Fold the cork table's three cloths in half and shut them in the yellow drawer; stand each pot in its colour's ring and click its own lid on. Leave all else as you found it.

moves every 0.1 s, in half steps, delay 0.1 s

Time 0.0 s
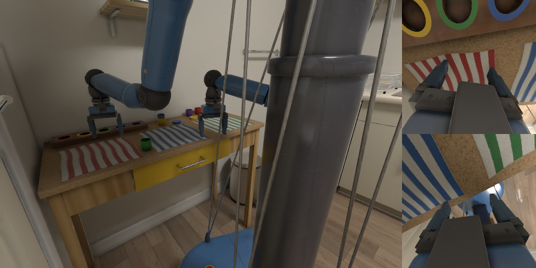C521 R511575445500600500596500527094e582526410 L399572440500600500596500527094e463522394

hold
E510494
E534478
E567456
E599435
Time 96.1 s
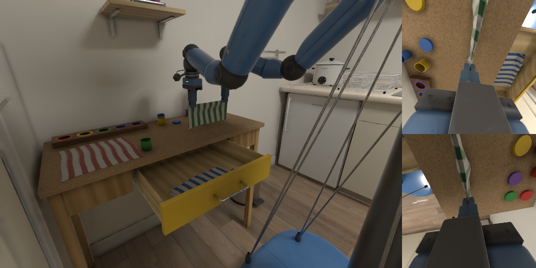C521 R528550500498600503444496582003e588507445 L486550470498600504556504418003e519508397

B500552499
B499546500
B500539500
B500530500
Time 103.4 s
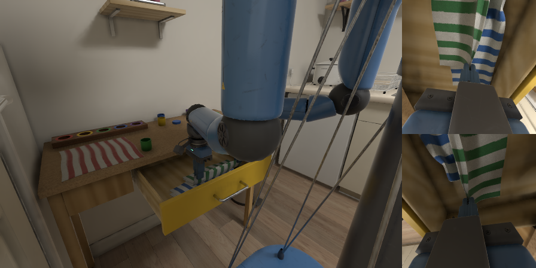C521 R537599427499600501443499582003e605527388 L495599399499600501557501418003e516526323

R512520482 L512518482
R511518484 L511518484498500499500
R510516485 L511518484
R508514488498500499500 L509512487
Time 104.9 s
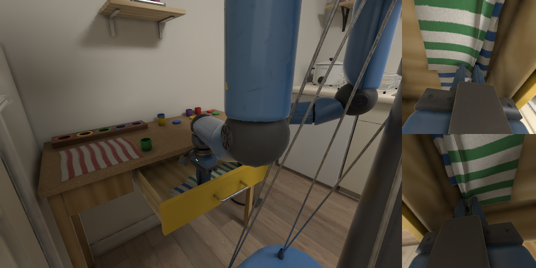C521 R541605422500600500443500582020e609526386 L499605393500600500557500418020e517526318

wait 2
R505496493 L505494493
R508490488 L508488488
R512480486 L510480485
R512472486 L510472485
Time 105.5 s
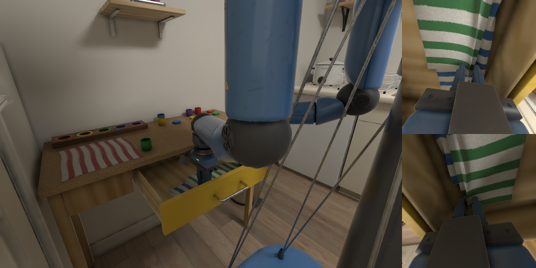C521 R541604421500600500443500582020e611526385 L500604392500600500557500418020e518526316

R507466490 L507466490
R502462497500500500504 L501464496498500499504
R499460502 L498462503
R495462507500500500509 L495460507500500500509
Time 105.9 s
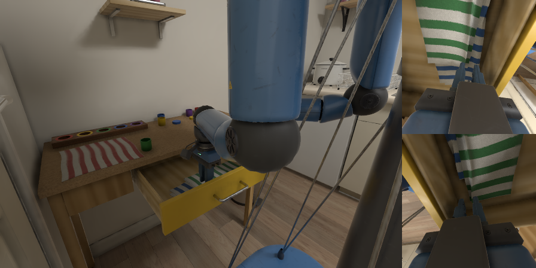C521 R543597419500600500443500582020e614526384 L501597390500600500557500418020e518525313

R493462510 L493460510
R492460512500500500511 L492462512500500500505
R491460513 L492462512
R491462513500500500506 L491462513500500500506
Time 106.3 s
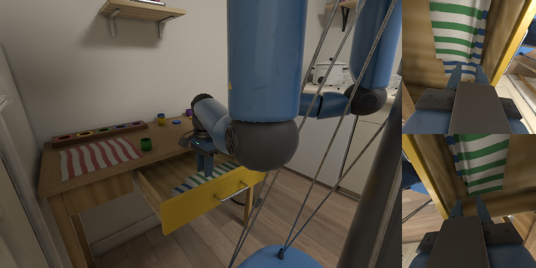C521 R542588421500600500443500582033e613526384 L500588392500600500557500418033e518526314

R490464515 L490464515
R487466515500500500506 L489464516500500500507
R488468518 L486466520
R485466521500500500507 L485468521500500500506
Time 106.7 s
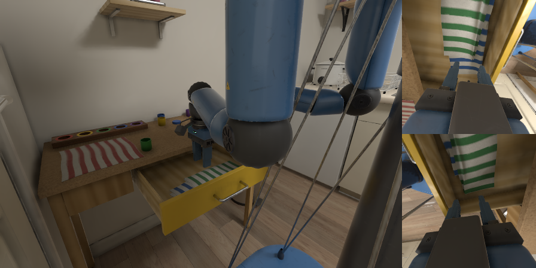C521 R539580424499600500443500582045e610526385 L497580395500600500557500418046e518526318

R484466523 L485468521
R485468521499500497505 L485468521500500500505
R486472520 L486470520
R489474516500500500500 L489474516500500500503
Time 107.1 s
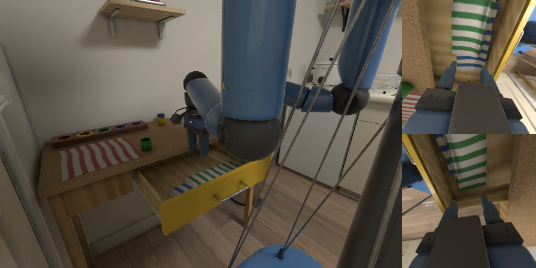C521 R536573429500600500443500582057e604527389 L494573400500600501557500418057e516527324

R491480513 L491480513
R493486510 L494486508
R497492505 L497492505
R500498500500500500503
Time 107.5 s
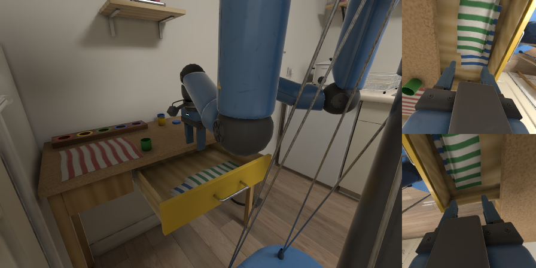C521 R534569432500600500443500582057e601527391 L492568403500600501557500418060e515527328

hold
hold
hold
hold
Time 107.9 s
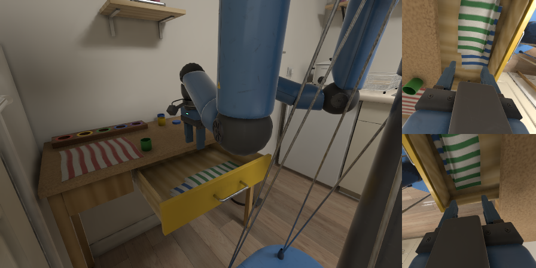C521 R534568432500600500443500582060e601527391 L492568403500600501557500418060e515527328

hold
hold
R495498504 L495498504500492500500
R490496508 L489498509500484500500
R485496511500502500497 L481496514498474499500
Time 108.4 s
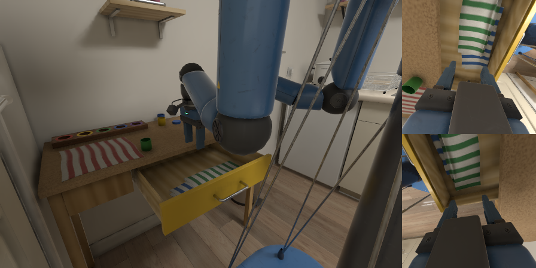C521 R533568432500600500443500582060e600527391 L491568404500600501560500420060e515527328

R480496515 L474494516498466499497
R479496517500502500500 L473494518499464502500
R480494515500504500497 L474496516501464503500
R483494515 L473494518502464501500
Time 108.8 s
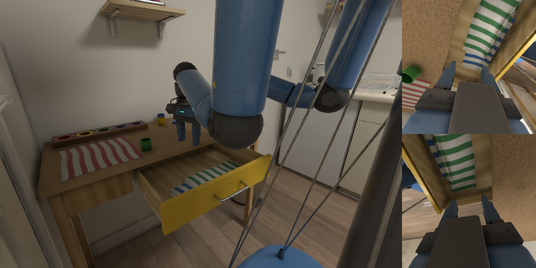C521 R529567436500600500445500583057e596526394 L486567407500600500578500438060e513526334

R480494515502502501500 L474494516500464500500
R479494517500502500500 L473492518500464500500
R479496517500504500500 L473494518500464500500
R480496515500504500497 L473494518500464500500
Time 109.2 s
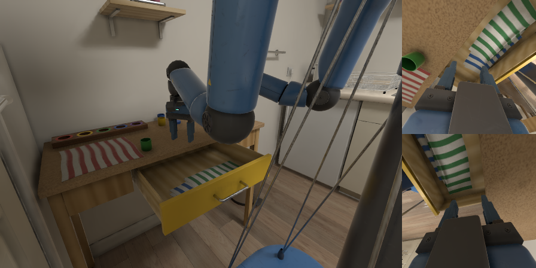C521 R525566439500600500447500585057e591525397 L480566411500600500592500462057e510526339

R480494515 L474494516500464500496
R480494515500502500500 L474494516500464500500
R480494515 L474494516500464500500
R481496516500504500500 L473494518499464502500
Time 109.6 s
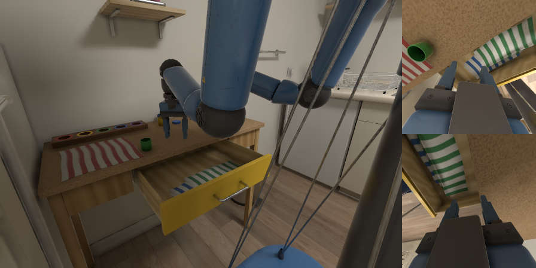C521 R520565443500600500448500586054e586524400 L474565415500600500599500489053e507525344

R480494518 L473494518499464502500
R480496515500502500497 L474494516502464501500
R480494515502502501500 L474494516502464501500
R480494515502504501500 L474494516500464500500
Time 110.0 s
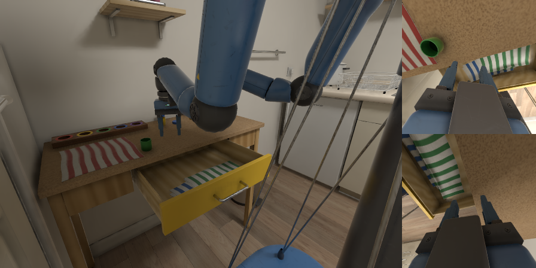C521 R516564446500600500450500587054e581523403 L468564419500600500599500517053e504523349

R480494515500504500500 L473494518500464500497
R480496515 L474496516500464500500
R477496516500502500500 L473496518500464500500
R477498513 L475496519500464500500
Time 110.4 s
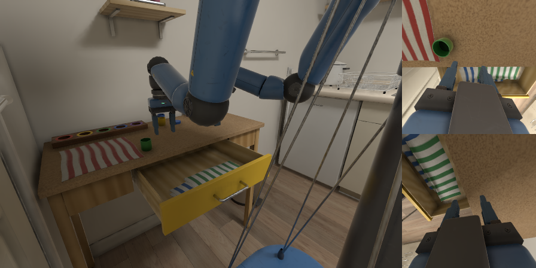C521 R511563450500600500452500588051e577521406 L462563422500600499590500544053e500522354

R475498512500504500500 L478498519500464500500
R473498511 L478498519500464500500
R473496511502502501500 L478498519502464501500
R473498511502502501500 L476500520502464501500
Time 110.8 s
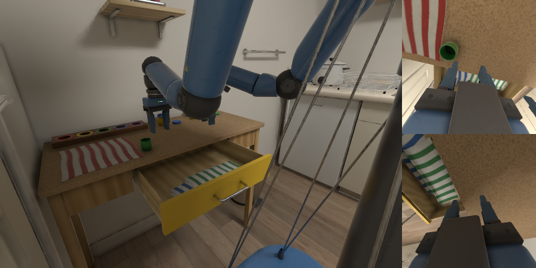C521 R505563453500600500454500589051e572518410 L457562427500600499574500567050e497519359

R473498511500504500500 L478500519500464500500
R473498511 L478498519500464500500
R473498511500502500500 L476500520499464502500
R473498511 L478498521499464502500
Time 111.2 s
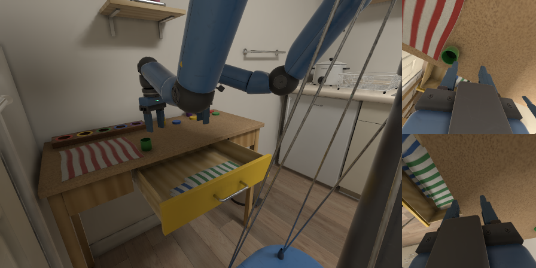C521 R499563455501600500456500590051e567515412 L452562431500600500552500585050e493517363

R473498511500502500497 L479498520500464500500
R473498511500504500497 L478500519502464501500
R472498510 L476500520502464501500
R473498511502502501500 L478498519500464500500
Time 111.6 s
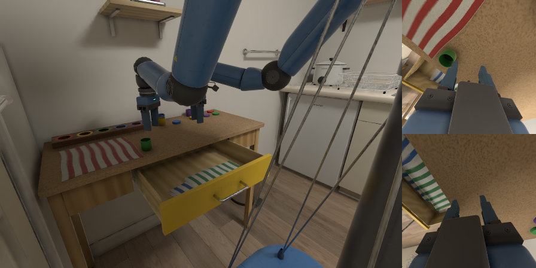C521 R493563458501600500458500591051e561512415 L447562436500600499526501596050e489513368

R472498512500504500497 L476498520500464500500
R472498512 L476500520502464501500
R473498511500502500500 L478500519502464501497
R473498511502502501500 L478498519500464500497
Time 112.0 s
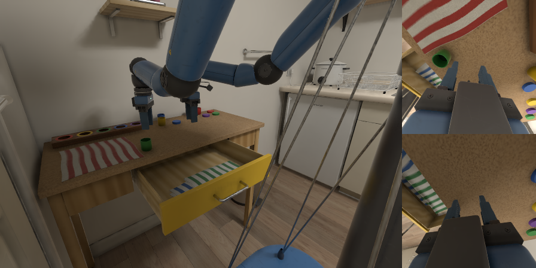C521 R487562460501600500460500592048e555507418 L441562440500600500498500600050e486509373

R473496511502504501500 L478498519500464500497
R476498510 L480498518500468500500
R480498508499502502500 L483498515500472500500
R484498506 L487498513502478501500
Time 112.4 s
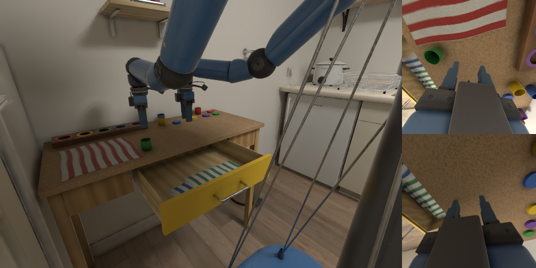C521 R481562463501600500462500592048e550502421 L437562444500600499473501596047e481504378

R488498504 L490500508502484501500
R493498503 L495500504500492500500
hold
L500498500
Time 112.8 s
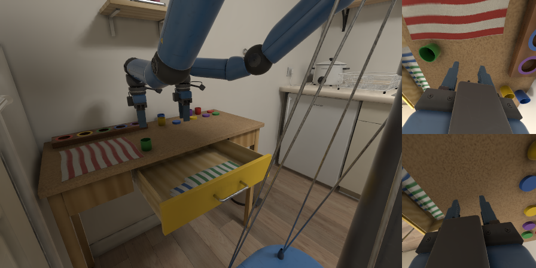C521 R479562463500600500462500593048e548499422 L435562446500600500463500593047e480501380

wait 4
R498500499
hold
hold
hold
R501498498 B501504504
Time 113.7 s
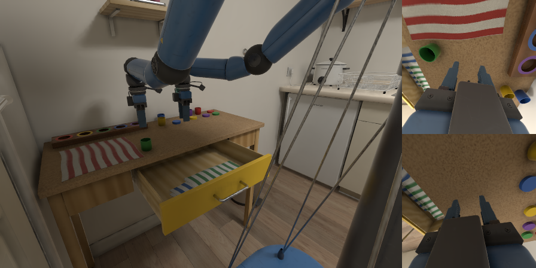C521 R479562463500600500462500593048e547499422 L435562446500600500463500593047e479501380

B505515514
L498500499500498500500 B510530527
B514542538
B516550546
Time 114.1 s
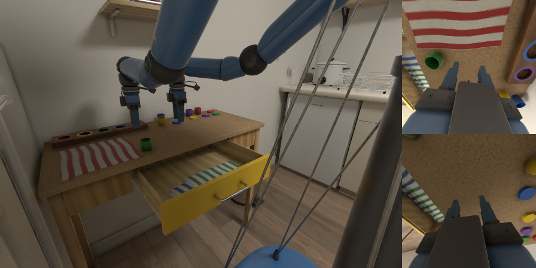C521 R469561458499600500458500591048e538499419 L426561439499600499459500591047e472501374

B517552547
B515547543
B512537534
B507522522
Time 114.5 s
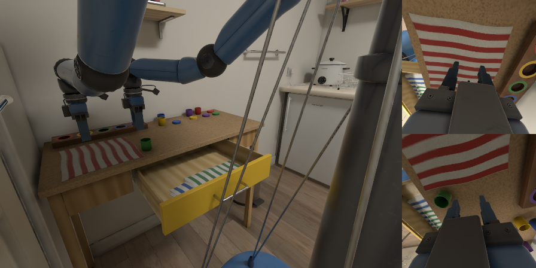C521 R429562434501600500446500584048e505499407 L389563409501600500446501584047e446501353

B502507509
R508498506
hold
hold
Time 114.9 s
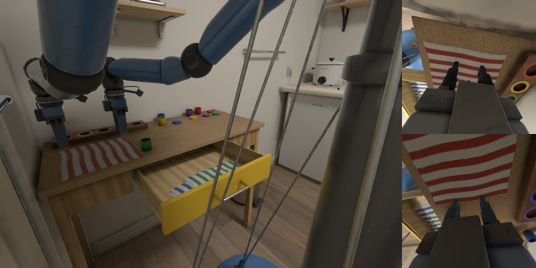C521 R421562427500600500443500582048e497499402 L381562400500600500443500582047e440501346

hold
R495500494501500499500
R497500497
hold
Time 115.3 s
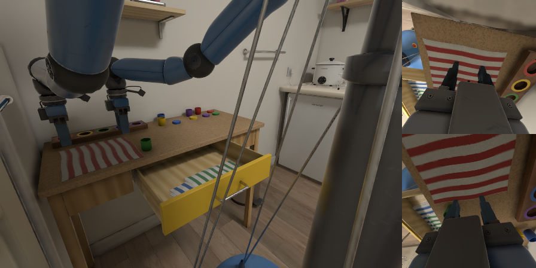C521 R421562427500600500443500582048e497499403 L382562401500600500443501582047e440501346

hold
hold
R503508500 L501508499
R503518500 L500518494
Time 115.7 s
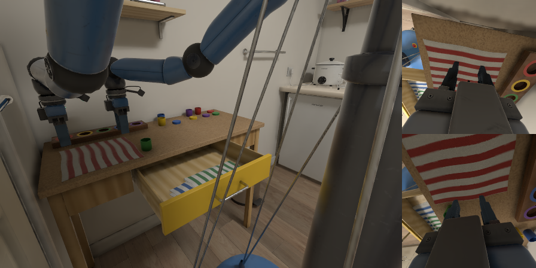C521 R421562427500600500443500582048e497499402 L382562401500600499443501582047e440501346

R507528502500498500500 L502528493500498500500
R510534505 L503532492
R511538503 L505536493501498501500
R508538503 L504536496
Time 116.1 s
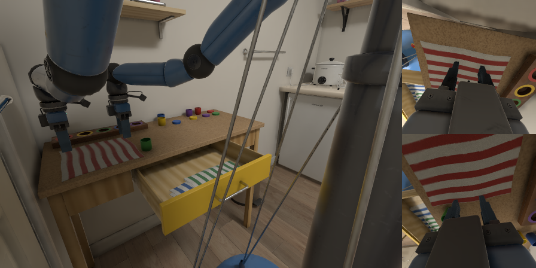C521 R422568428500600500442500581048e498500403 L382568399500600499442501582047e440502345

R507536502 L503534497
R503530500 L500532497
R500524500 L499524499
R500516500 L500516500
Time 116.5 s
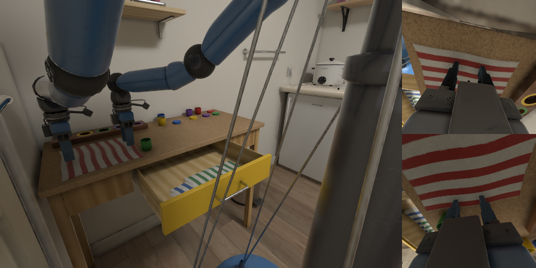C521 R424576428500600500442500581048e497499403 L383576399500600500442500581047e441502345

R500508500
hold
hold
L501500499
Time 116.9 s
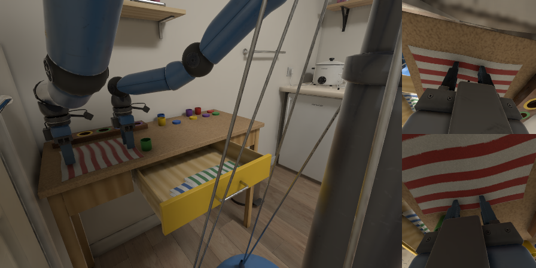C521 R424578428500600500442500581048e497498403 L383578399500600500442500581047e440502346

hold
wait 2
L499498499
hold
hold
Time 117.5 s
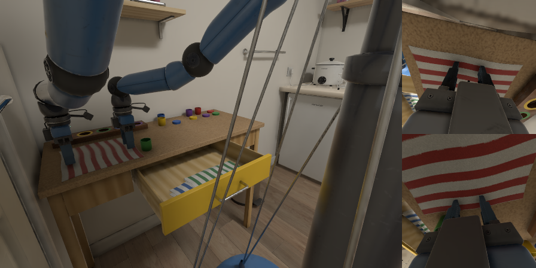C521 R423578428500600500442500581048e497498403 L383578398500600500442500581047e440502345

hold
R500500500 L500502500
R500504500 L500504500
R500508500 L500506500
R500508500 L501508499
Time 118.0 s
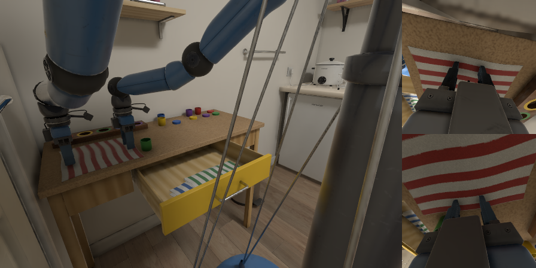C521 R423579428500600500442500581048e496498403 L382579398500600500442500581047e440502345

R503508500 L500508500
L501510501
R500510500 L503512500
L501510499
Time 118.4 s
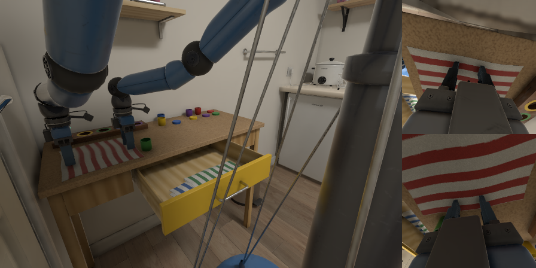C521 R423579428500600500442500581048e496498404 L383579398499600500442500581047e440501346

hold
hold
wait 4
R503510500499500501494 L500510500499500499494
hold
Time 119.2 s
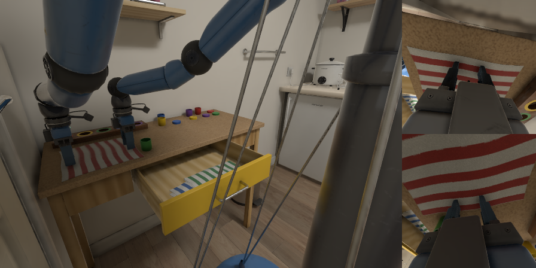C521 R423579428500600500442500581048e495497404 L383579398499600500442500581047e440501346

hold
hold
R500510500
L501510499
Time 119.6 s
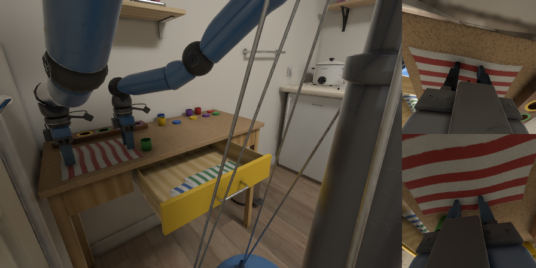C521 R424579428499600500442500581042e496498404 L382579398499600500442500581042e439501346

R501510501500500500494 L501510499501500499495
hold
hold
hold
R501510501500500500494 L501508499499500499494
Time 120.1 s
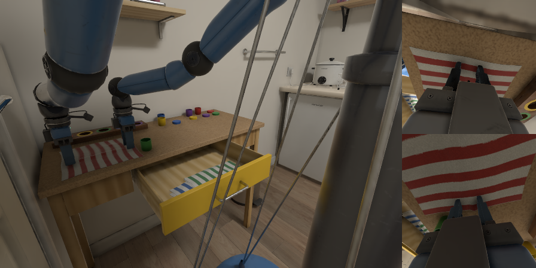C521 R423579428499600500442500581037e496498404 L383579398500600500442499581038e439501346

hold
L500510500
hold
R501510501499500499495 L500510500500500500495
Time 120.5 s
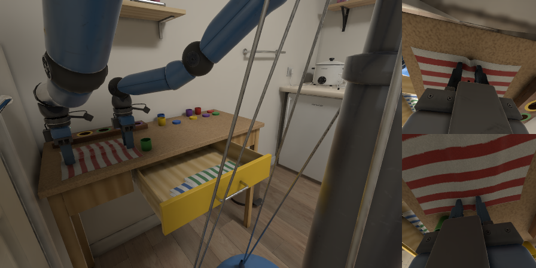C521 R424579428499600500442500581032e496498404 L383579398500600500442500581032e439501346

hold
hold
hold
R499502501 L499502501
hold
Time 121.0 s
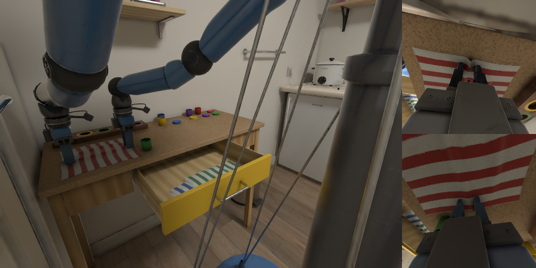C521 R423579428500600500442500581027e496497404 L383579398499600500442500581028e439501346

hold
hold
hold
hold
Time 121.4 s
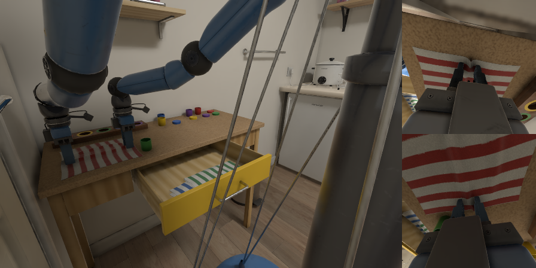C521 R423579428500600500442500581027e496497404 L382579398500600500442500581027e440501346

hold
R500506500 L499506501
hold
R500508500 L500508500
hold
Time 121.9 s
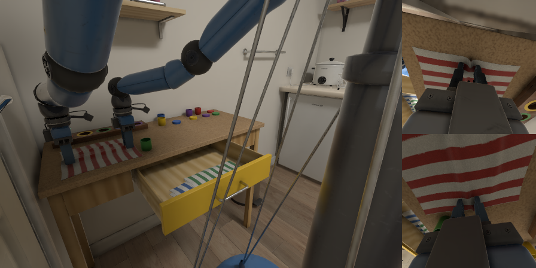C521 R423579428500600500442500581027e495497404 L382579398500600500442500581027e439501346

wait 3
R500508500500500500493 L499508501500500500493
hold
hold
L500508500500500500504
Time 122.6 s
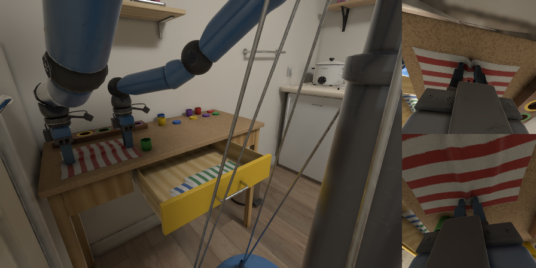C521 R423579428500600500442500581021e495497404 L382579398499600500442500581027e439501346

hold
L499508501
R500510500499500499495 L499508501500500500495
hold
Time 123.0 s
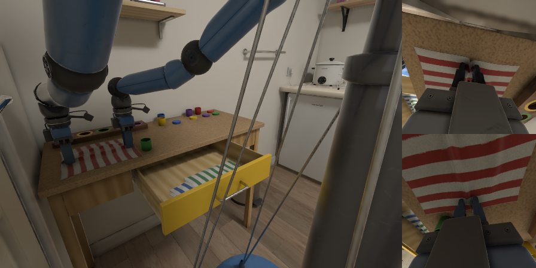C521 R423579428500600500442500581017e495497404 L383579398499600500442500581021e439501346

R500508500
hold
hold
R500508500499500501500
hold
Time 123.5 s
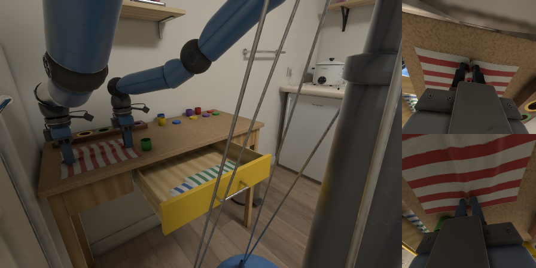C521 R423579428500600500442500581016e495496404 L383579398499600500442500581021e439501346

hold
hold
hold
R500510500500500500495 L499508501500500500495
hold
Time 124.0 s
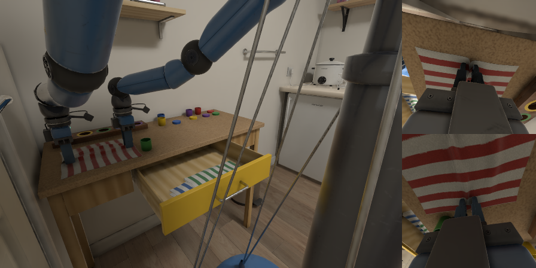C521 R423579428500600500442500582016e495497404 L383579398499600500442500581017e439501346

R500508500
hold
R499502501 L499502501
hold
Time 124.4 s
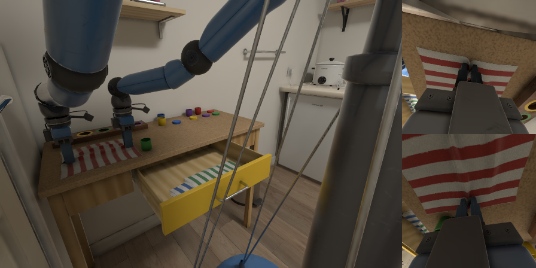C521 R423579428500600500442500582012e495497404 L382579398499600500442500581013e439501346

hold
hold
hold
R499504501500500500494 L499504501500500500494
R499504501500500500494 L499504501500500500494
